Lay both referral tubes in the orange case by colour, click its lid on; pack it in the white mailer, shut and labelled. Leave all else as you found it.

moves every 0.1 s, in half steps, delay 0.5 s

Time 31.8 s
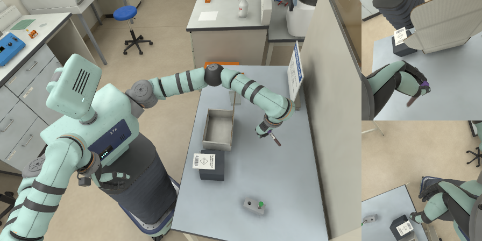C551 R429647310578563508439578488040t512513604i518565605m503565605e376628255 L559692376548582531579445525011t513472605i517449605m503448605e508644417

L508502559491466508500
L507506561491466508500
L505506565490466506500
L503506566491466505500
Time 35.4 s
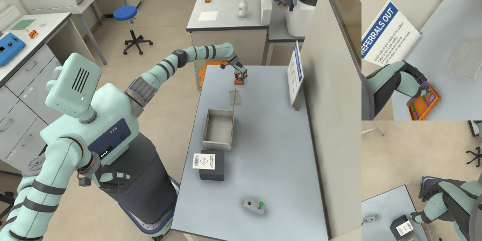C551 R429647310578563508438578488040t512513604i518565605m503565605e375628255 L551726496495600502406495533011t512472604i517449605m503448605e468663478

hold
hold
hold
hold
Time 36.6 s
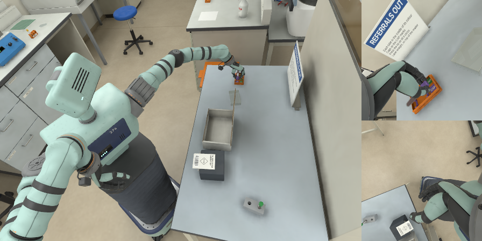C551 R429647310578563508438578488040t512513604i518565605m503565605e375628255 L550728501500600501403500522011t512472604i517449605m503448605e463664481

L496504498508496497500
L496506498508496497500
L496508498506498499500
L496510498504500500500
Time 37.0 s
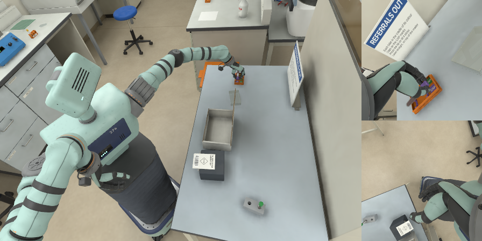C551 R429647310578563508438578488040t512513604i518565605m503565605e375628255 L550729501501600504402500521011t512472604i517449605m503448605e462664481

L497510499
hold
L497498499
hold
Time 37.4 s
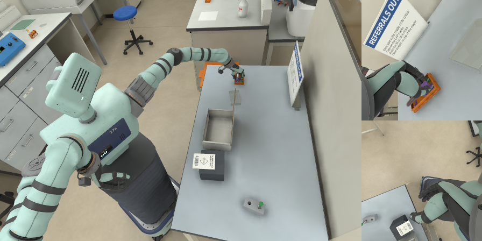C551 R429647310578563508438578488040t512513604i518565605m503565605e375628255 L550731500502600509402500519011t512472604i517449605m503448605e462662482

hold
L497496502496506500500
L498496504491512501500
L498496501488510500500
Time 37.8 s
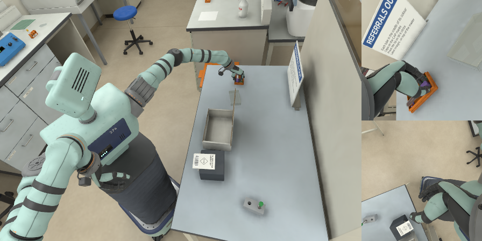C551 R429647310578563508438578488040t512513604i518565605m503565605e375628255 L550733500502599510402500519011t512472604i517449605m503448605e462663482

L498496501489504502500
L497496502489500502500
L497496502491500501500t502487496
L497496499496500500500
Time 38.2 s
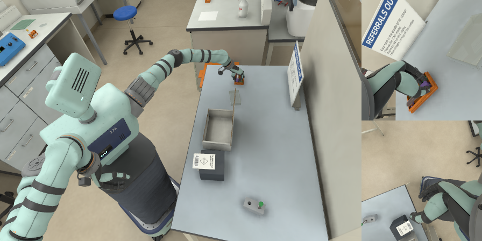C551 R429647310578563508438578488040t512513604i518565605m503565605e375628255 L550733500502600508403500523011t512472604i517449605m503448605e462665482

hold
hold
Lt501491498i500508498m500504499
L497494499t500497499i500503499m500501499
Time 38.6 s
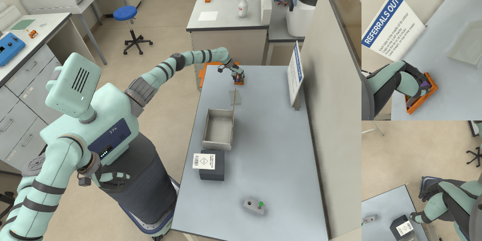C551 R429647310578563508438578488040t512513604i518565605m503565605e375628255 L550733501501600499403501525011t512472604i517449605m503448605e464669479

L497488499t500501500i500499500m500499500
L497480499t500501500i500498500m500498500
L497466499t500501500i500498500m500498500
L500454493501504502500t500502500i500498500m500497500
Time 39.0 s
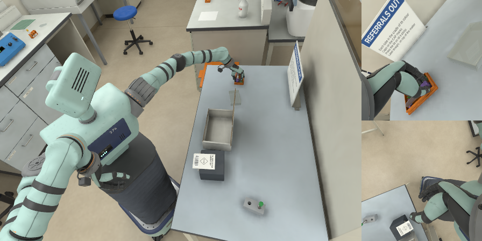C551 R429647310578563508438578488040t512513604i518565605m503565605e375628255 L550733501500600498403501525011t512472604i517449605m503449605e465670479

L507458477508514505500t500506500i500495500m500494500
L515468463515522509500t501510500i500490500m500490500e527466490
L521474454516528511500e538470481
L522476451516530511500
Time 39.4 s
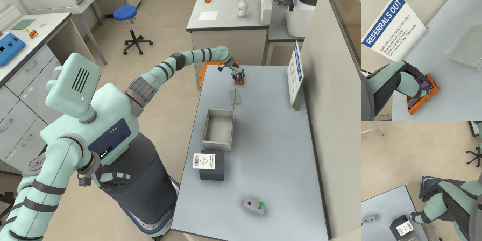C551 R429647310578563508438578488040t512513604i518565605m503565605e375628255 L550731501500600499403501525015t512474605i517447605m503447605e464669479

L521476450516532511500
L518474449515532509500
L514476451515532509500t500501500
L514476451515532509500
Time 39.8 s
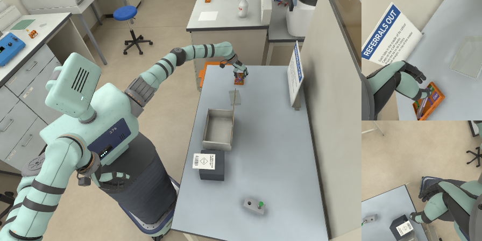C551 R429647310578563508439578488040t512513604i518565605m503565605e375628255 L553723495496600506407493537028t512481605i517440605m503440605e466662479

L515476448514532508500
L514476447514532508500
L512474448514532508500
L511474449513532506500
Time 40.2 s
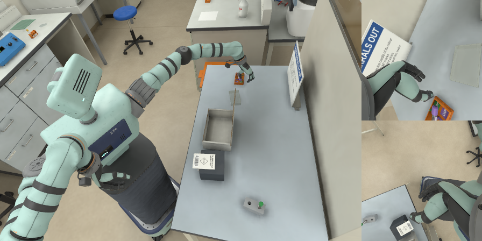C551 R429647310578563508438578488040t512513604i518565605m503565605e376628255 L558719484491597520420481556035t513484604i517437605m503436605e474657475

L510474447513532506500
L509474445515532505500
L508474444515534505500
L506474445515534505500
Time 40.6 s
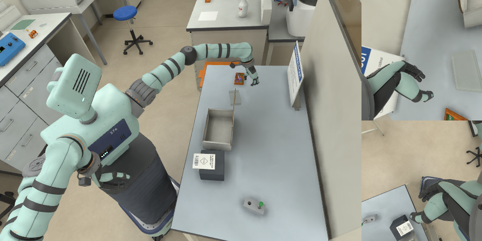C551 R429647310578563508438578488040t512513604i518565605m503565605e376628255 L562714473491594534438468571036t513485604i517437605m503436605e481655469

L505474443515532505500
L504474441515532505500
L504474441517532504500
L501474441517532504500
